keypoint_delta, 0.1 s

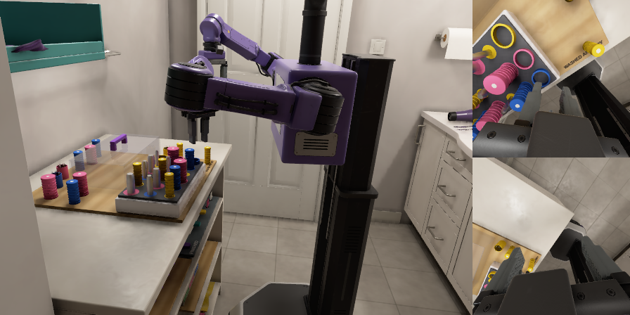R -90 204 1400, 0 100 0, 84 0 55, 94. L -109 332 1069, 0 100 -1, 83 0 55, 32. Camera 1266, 1 34 94, 100 -4 0

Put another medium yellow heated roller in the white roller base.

R500500500500500500500500500 L516524566499500503499501502
